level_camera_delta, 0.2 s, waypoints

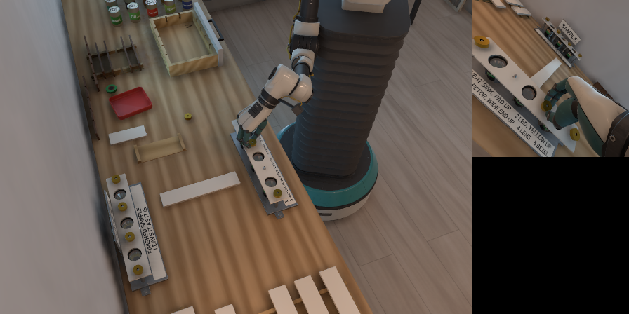R 51 1071 864, -3 100 -2, -83 -4 -55, 13, tips 7 33 123, 24 63 125, 7 59 124, -10 42 56, -22 42 51. Base. Camera 1158, 0 80 60, 100 0 0

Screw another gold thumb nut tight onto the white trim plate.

R503499497500535500487t516522492i497486495m499493497r500500500l500500500 B500500500
